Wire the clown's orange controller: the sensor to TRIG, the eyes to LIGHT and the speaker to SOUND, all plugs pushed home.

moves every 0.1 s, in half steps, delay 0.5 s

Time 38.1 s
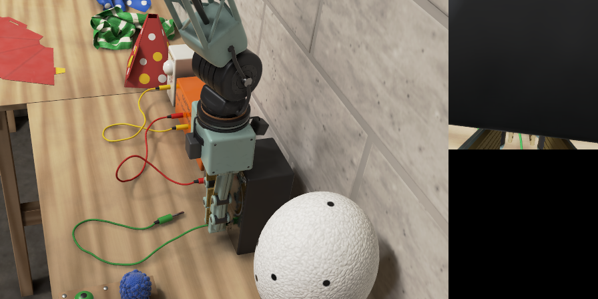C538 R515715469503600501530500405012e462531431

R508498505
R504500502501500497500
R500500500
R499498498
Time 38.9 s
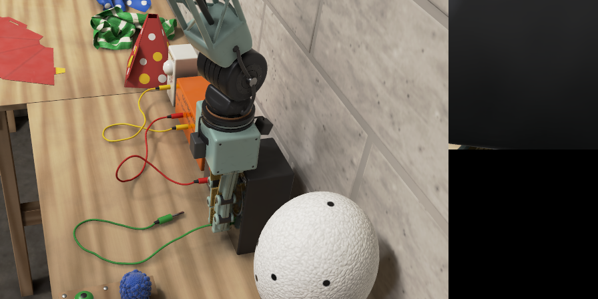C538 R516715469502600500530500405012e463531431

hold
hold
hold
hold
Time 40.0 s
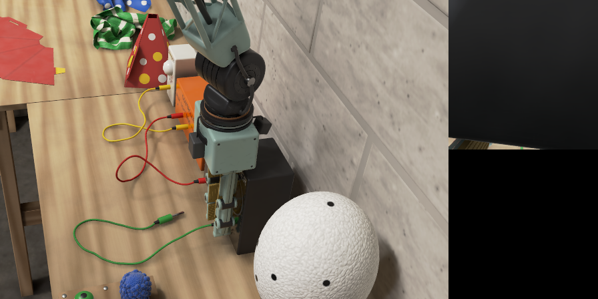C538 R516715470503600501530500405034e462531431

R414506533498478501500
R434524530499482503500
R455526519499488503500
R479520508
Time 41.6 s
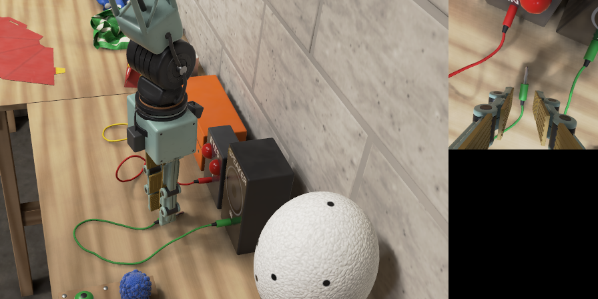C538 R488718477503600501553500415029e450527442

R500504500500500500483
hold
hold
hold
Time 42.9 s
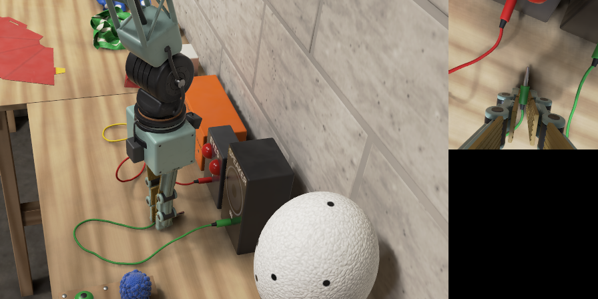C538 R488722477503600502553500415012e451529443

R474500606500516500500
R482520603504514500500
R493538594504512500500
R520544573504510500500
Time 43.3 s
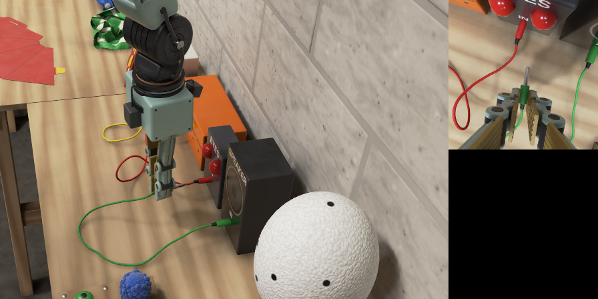C538 R487708486504600502546500411012e443521442

R541536550504506500500
R546522528
R537508514
R521500503
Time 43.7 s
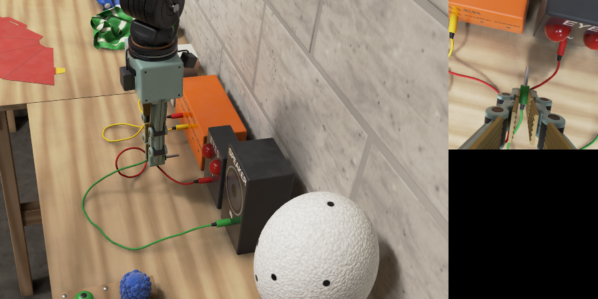C538 R482707508503600499535498406012e436527454

R507500500503500498500
hold
hold
R503500501
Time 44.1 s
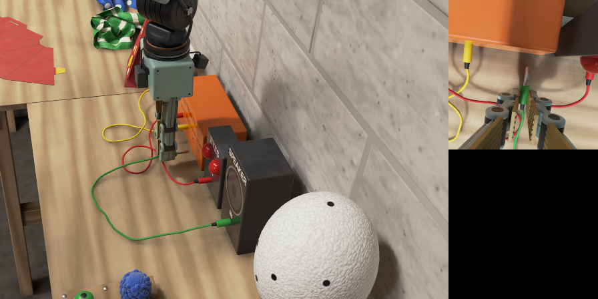C538 R488715520502600499530498405012e440539461

R506498501
R508500502
R511500503500502500500
R515500505
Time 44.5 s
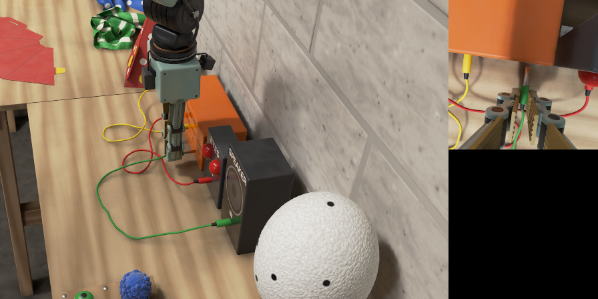C538 R491715520503600501530500405012e441539460

R519500507
R523500507
R522500505501500497500
R523500507
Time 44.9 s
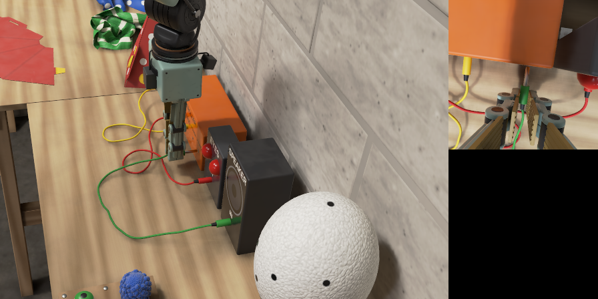C538 R492715521503600501530500405012e442540460

R523500507
R527500509502500496500
R530500510
hold
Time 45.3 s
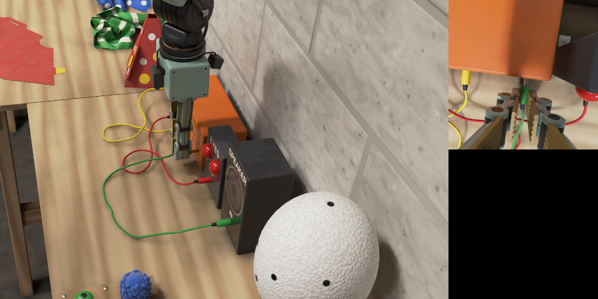C538 R495715522503600501530500404012e443542460

R515500505501500494500
hold
hold
R512498504502500499500
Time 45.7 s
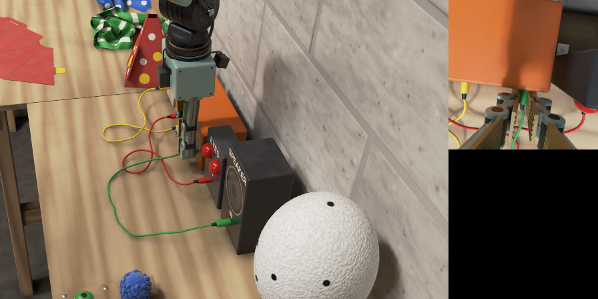C538 R499715523504600501530500404012e445544460

R507498503501500502500
R503498501
R499500498
hold
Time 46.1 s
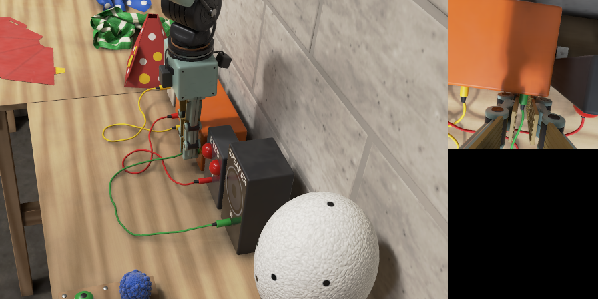C538 R500715523504600500530499405012e445544461

R499498498
hold
hold
R499498498499500498522
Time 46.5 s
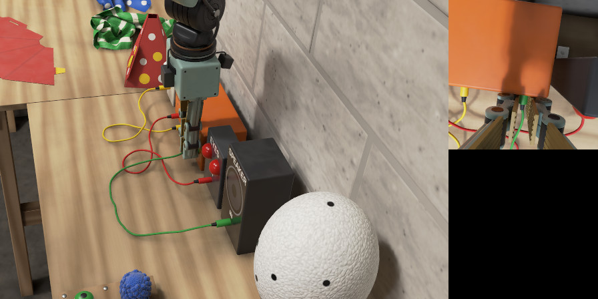C538 R500715523502600501530500405012e446544460

hold
hold
hold
hold
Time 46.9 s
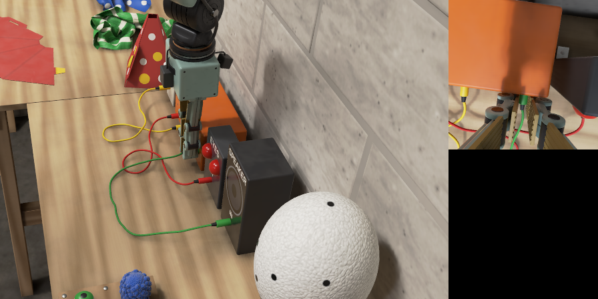C538 R500715523503600501530500405012e446544460

hold
hold
hold
R485482495
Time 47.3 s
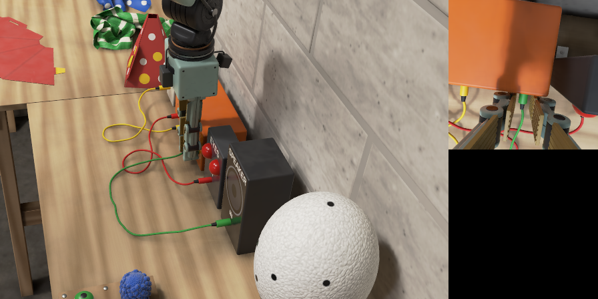C538 R499715523503600501530499405030e445544460

R468462490
R450438484
R440432479
R432426479
R433430480
R446444482
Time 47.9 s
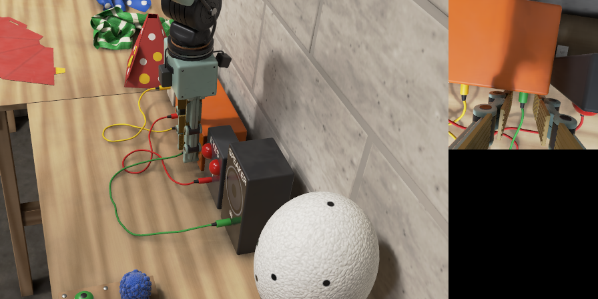C538 R498714523503600501530500405034e444542460

R461460487
R480480494
hold
hold
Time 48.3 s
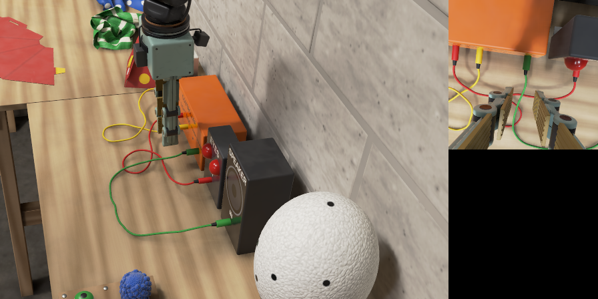C538 R486699519505600502530500405034e434526455

hold
hold
hold
hold
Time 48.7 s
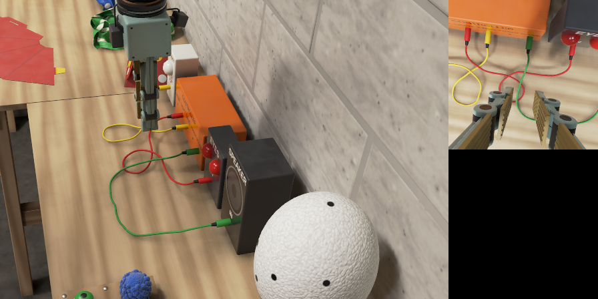C538 R477690516505600502530500405034e427517451

hold
hold
hold
hold
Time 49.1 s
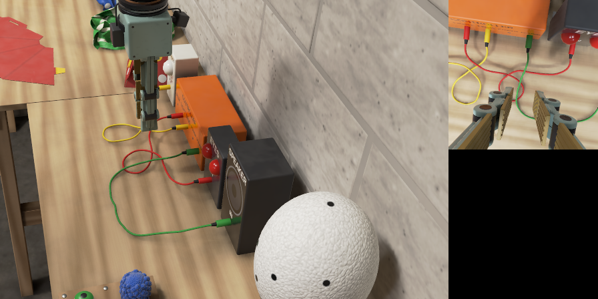C538 R477690516504600501530499405034e427517452

hold
hold
hold
hold
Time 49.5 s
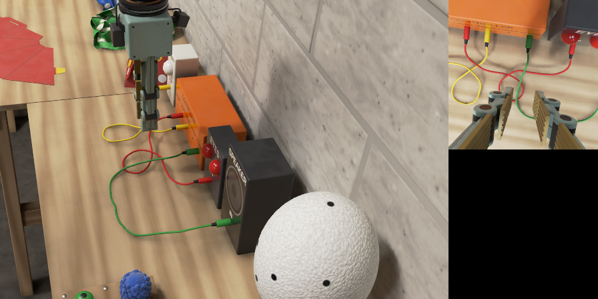C538 R477690516503600501530499405034e428518452

hold
hold
hold
hold
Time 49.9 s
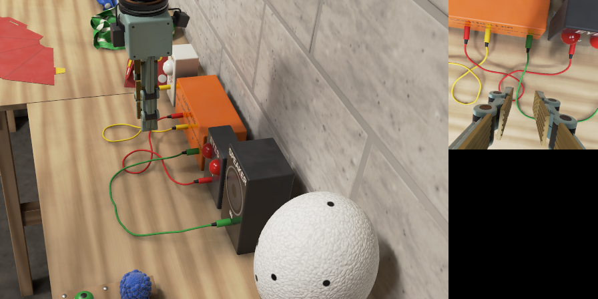C538 R477690516503600501530499405034e428518452

done
